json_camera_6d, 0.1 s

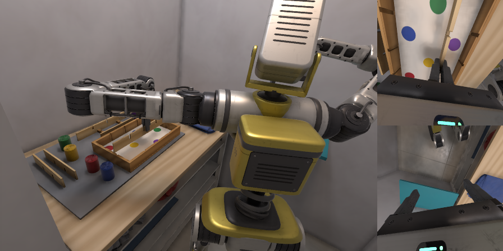R 391 -120 804, -7 86 51, -99 -11 5, 110. L -194 11 903, -8 87 49, 85 32 -42, 5. Base. Camera 582, 7 -86 -51
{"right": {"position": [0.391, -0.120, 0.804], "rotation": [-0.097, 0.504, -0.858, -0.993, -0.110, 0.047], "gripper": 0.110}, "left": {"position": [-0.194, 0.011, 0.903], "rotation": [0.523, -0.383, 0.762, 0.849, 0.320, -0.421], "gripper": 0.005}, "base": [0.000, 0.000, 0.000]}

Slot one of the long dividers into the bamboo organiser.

{"right": {"position": [0.391, -0.120, 0.804], "rotation": [-0.097, 0.504, -0.858, -0.993, -0.110, 0.047], "gripper": 0.110}, "left": {"position": [-0.191, 0.005, 0.904], "rotation": [0.519, -0.391, 0.760, 0.852, 0.316, -0.418], "gripper": 0.000}, "base": [0.000, 0.000, 0.000]}
